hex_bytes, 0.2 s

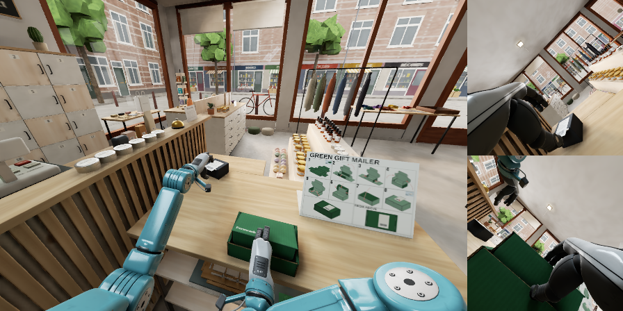R 90 473 325, 24 58 78, 18 -81 55, 45, tips 15 17 125, 21 76 125, 4 76 126. L -111 361 598, 15 74 65, -17 67 -72, 61, tips 15 -9 125, 21 -85 126, 4 -84 126. Base. Head 17 26. Camera 1393, 0 44 90, 100 0 0

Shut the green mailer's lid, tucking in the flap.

8057F87FD7F77EE80FB1A80780F8018008008008008008008008008008008008005D9800800800800800800800800800800800800800800
